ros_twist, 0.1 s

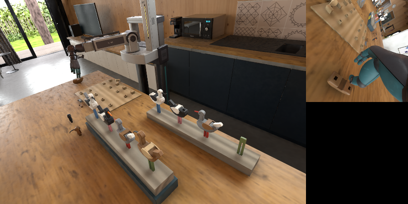R 603 -143 1004, 25 -7 -97, 29 96 0, 43, tips 15 19 122, 24 76 123, 7 76 123, -9 31 78, -18 32 70. Base. Camera 1138 1316 1541, -58 -60 -54, -66 74 -11

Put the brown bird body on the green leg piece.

twist: {linear: {x: 0.004, y: -0.004, z: -0.003}, angular: {x: 0.00, y: 0.00, z: 0.00}}
gripper: {position: 0.043}
thumb: {thumb_x: 0.000, thumb_y: 0.000, thumb_z: 0.000}
index: {index_x: 0.000, index_y: 0.000, index_z: 0.000}
middle: {middle_x: 0.000, middle_y: 0.000, middle_z: 0.000}
ring: {ring_x: 0.000, ring_y: 0.000, ring_z: 0.000}
little: {little_x: 0.000, little_y: 0.000, little_z: 0.000}
cmd_vel: {linear: {x: -0.010, y: -0.074}, angular: {z: 0.00}}
